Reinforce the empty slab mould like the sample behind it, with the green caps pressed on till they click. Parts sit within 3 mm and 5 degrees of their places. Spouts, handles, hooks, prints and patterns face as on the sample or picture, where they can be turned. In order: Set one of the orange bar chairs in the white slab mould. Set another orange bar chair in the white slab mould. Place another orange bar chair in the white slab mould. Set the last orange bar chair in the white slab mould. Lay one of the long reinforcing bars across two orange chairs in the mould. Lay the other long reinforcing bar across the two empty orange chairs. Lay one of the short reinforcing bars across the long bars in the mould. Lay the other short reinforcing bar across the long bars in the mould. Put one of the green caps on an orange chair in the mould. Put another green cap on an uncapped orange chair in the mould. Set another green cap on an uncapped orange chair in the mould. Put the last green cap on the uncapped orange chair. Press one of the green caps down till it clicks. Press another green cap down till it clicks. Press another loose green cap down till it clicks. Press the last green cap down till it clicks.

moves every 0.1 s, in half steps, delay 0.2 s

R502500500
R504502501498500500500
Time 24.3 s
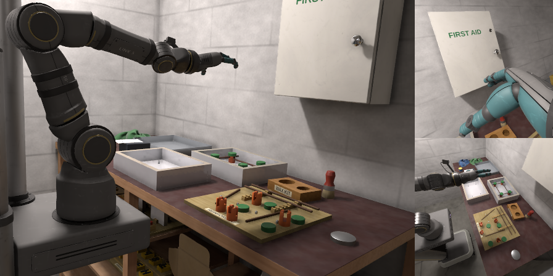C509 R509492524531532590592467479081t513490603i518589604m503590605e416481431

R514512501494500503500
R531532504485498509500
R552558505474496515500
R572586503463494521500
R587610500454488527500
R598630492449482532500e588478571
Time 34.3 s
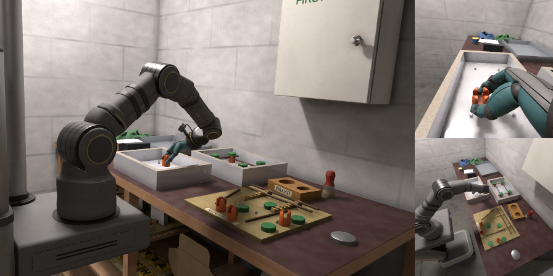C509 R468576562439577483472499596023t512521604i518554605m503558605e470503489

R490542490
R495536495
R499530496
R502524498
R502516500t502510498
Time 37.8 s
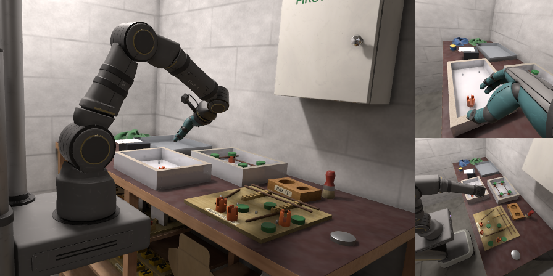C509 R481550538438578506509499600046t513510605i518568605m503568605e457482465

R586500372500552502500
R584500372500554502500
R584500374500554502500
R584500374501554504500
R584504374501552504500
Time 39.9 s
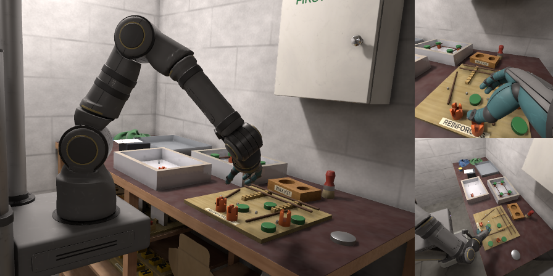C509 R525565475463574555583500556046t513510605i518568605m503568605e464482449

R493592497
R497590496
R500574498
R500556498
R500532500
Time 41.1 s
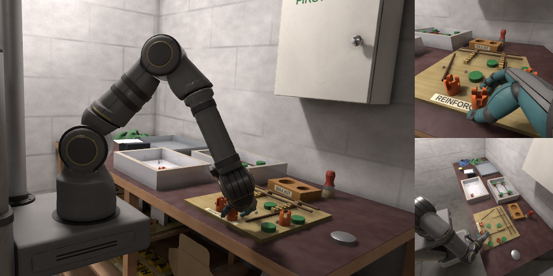C509 R523587475463574556583500555046t513510605i518568605m503568605e477491450

Rt500504500i500494500m500495500
Rt500504500i500494500m500495500
Rt500505500i500494500m500495500
Rt500505500i500494500m500495500
Rt500505500i500494500m500495500
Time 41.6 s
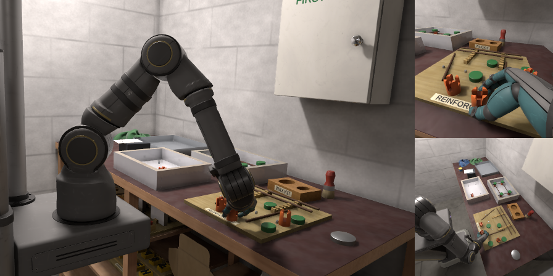C509 R523587475463574556583500555031t513517605i518560606m503561605e477491450

Rt500500499i500499500m500498500
Rt500507498i500496498
Rt501513497i500493498m500498499
Rt501517496i500491497m500497498
Rt501515496m500496498
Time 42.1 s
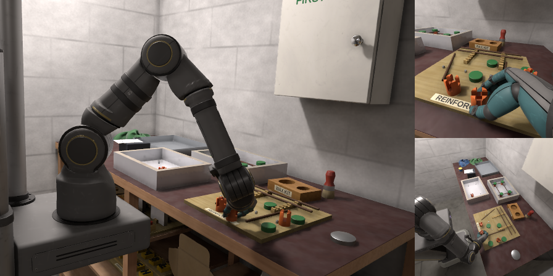C509 R523587475463574556583500555026t513518605i518556606m503557606e477491450

Ri499490497
Rt501514497
hold
hold
R500482502
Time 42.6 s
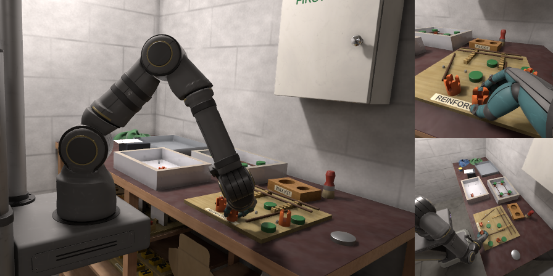C509 R523587475463574556583500555024t513521604i518556605m503557605e477491450

R500462502
R502432510
R502410522
R506402552
R508404584
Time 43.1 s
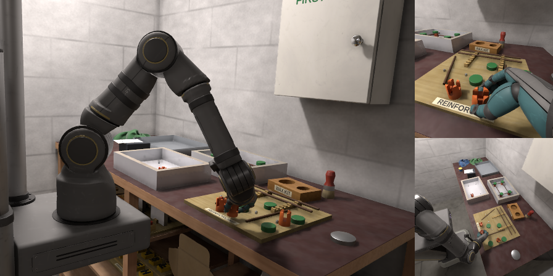C509 R523583475463574556583500555024t513520604i518556605m503557605e474489450

R509424614
R510444632
R510468643
R509482647
R507492649
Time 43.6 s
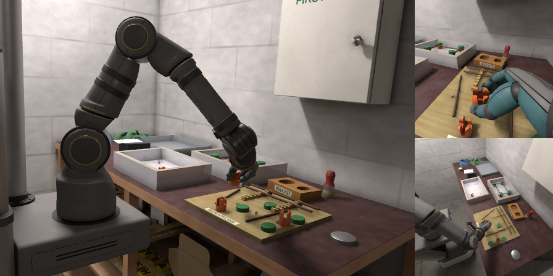C509 R524566491463575555583500555024t513520604i518556605m503557605e462482453

R503496650
R499498649
R493498650
R485500647
R474500647
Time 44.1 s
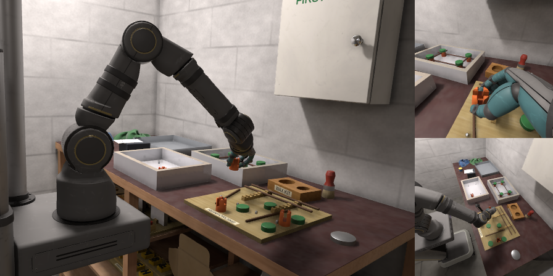C509 R526564520463575555583501556024t513520604i518556605m503557605e463483460

R466500645
R455500643
R444500637500504498500
R433498631500508498500
R419498625500512498500
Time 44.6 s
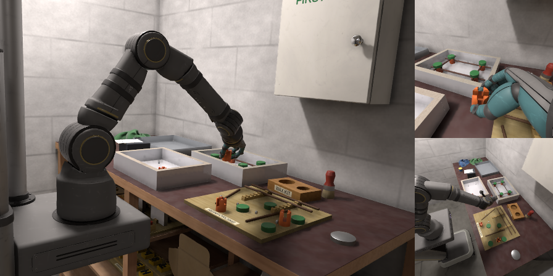C509 R521564549463575555583501556024t513520604i518556605m503557605e465487469

R410498616498516498500
R400498608498516498500
R390498600498518498500
R383496593498516498500
R380498587498518500500
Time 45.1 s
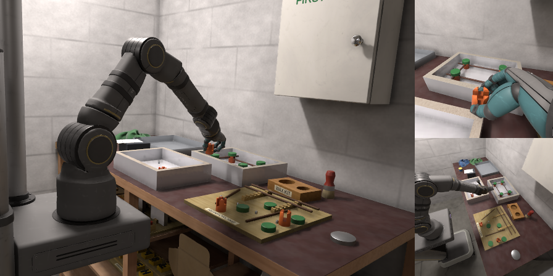C509 R505564574468576557587500549024t513520604i518556605m503557605e460489478

R377500584498516500500
R377504582498518500500
R377510582498516498500
R380520579498516498500
R392536573498512498500
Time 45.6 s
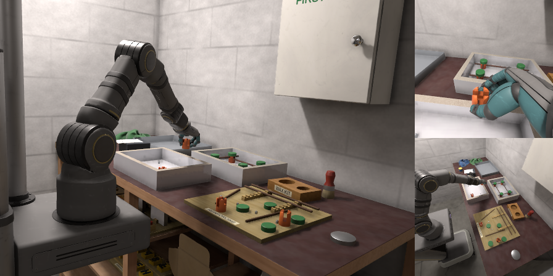C509 R482564592475577559592501539024t513520604i518556605m503557605e454491486

R411550559500510498500
R439554542e466546549
R464550523e474534535
R483532509e483520519
R494518503e494510509
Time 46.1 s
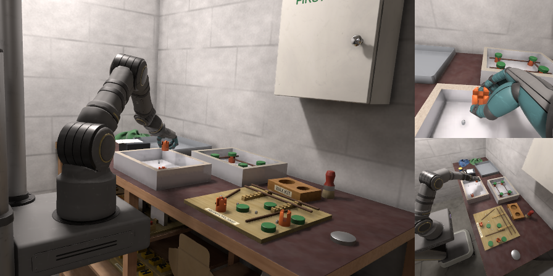C509 R462571606481578560595500531024t513520604i518556605m503557605e447500498

Re498504502
hold
hold
hold
hold
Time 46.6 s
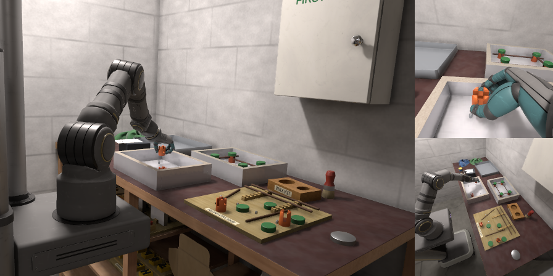C509 R459576607481577560595500530024t513520604i518556605m503557605e445503500

R502498498
R504496497
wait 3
R493508507498498502500
R484518515
R481534518496498503500
R484542515
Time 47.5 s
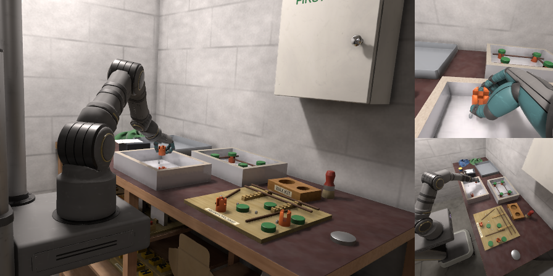C509 R459576607480578560595500531024t513520604i518556605m503557605e445503500

R491540508498498500500
R496534503
R500530500
R502524500
R502516500
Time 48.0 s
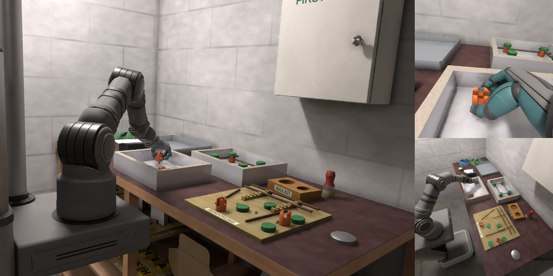C509 R457583610479578558595501532024t513520604i518556605m503557605e445508504

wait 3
Rt501507499i500495499m500498500
Rt499500500i499500500m500500501
Rt500499500i500501500m500501500
Rt500499500i500502500m500502500
Rt500498500i500502500m500503500
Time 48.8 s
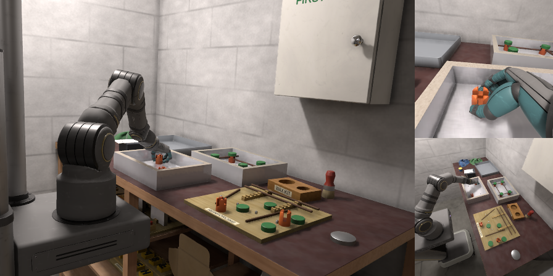C509 R457586610479578559595501532026t513519605i518557605m503558605e444510505

Rt500497500i500503500m500503500
Rt500492500i500509500m500510500
Ri500509500m500513500
Rm500513500
Rm500510500
